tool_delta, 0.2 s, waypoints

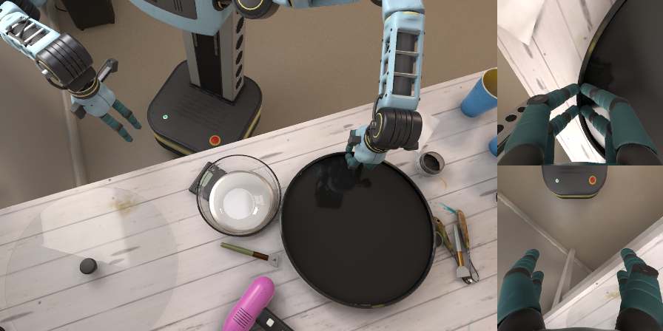R -301 727 388, 0 100 0, 90 0 -45, 112, tips 19 -66 131, 19 66 131, -19 66 131, -19 -66 131. L 292 756 324, 3 98 19, -9 19 -98, 0, tips 19 8 131, 19 -8 130, -19 -8 130, -19 9 131. Camera 812, 4 93 36, 100 -4 0

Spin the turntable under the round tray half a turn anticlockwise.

R500500500500500500500 L449506500498492466500t500489495i500515493m500515493r500484492
